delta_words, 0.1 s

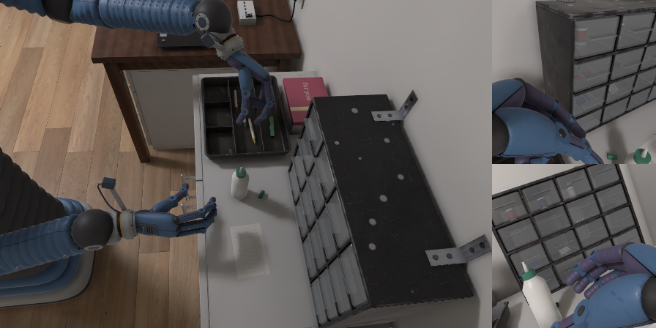R -72 728 361, 64 28 71, 76 -26 -59, 75, tips 14 -3 142, 23 87 142, 6 87 142, -11 87 137. L 43 617 511, -5 72 -69, -100 0 7, 11, tips 16 -23 144, 15 -62 142, 6 -36 78, -9 -31 71. Camera 799, 5 85 53, 100 -6 0

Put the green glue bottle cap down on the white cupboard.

R right 0 open 1t500501500i500500500m500501500r500500501 L near 1 tipaway 0 close 1t499502499i500501500m500500502r500500500
